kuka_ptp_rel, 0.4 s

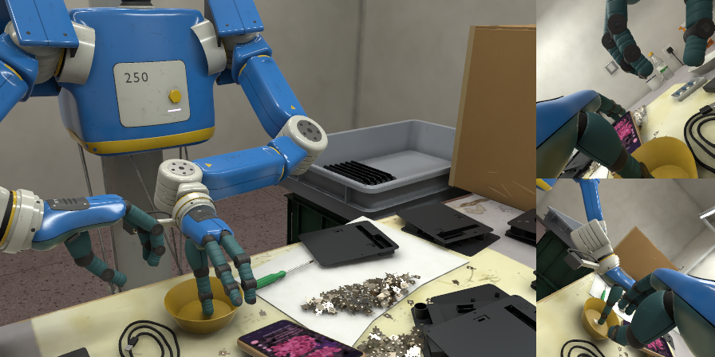R joints 43 45 -21 68 -65 86 104, 599 -191 857, -2 45 -89, -3 89 45, 29, tips 15 25 125, 21 68 125, 4 69 125. L joints 52 13 -65 87 -21 -76 87, 652 -95 801, 60 -5 -79, -80 -4 -60, 96, tips 15 10 124, 21 -106 124, 4 -106 125. Torso joints 502. Base. Camera 1134 -313 1155, -81 48 -33, 51 86 0

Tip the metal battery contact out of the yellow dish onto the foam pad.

R: PTP_REL {A1 0.07, A2 0.01, A3 0.00, A4 -0.04, A5 0.02, A6 0.04, A7 0.05}
R: GRIP(29.0)
L: PTP_REL {A1 0.40, A2 0.55, A3 -0.75, A4 0.79, A5 0.51, A6 -0.69, A7 0.55}
L: SET_thumb({thumb_x 0.1, thumb_y 1.0, thumb_z -0.4})
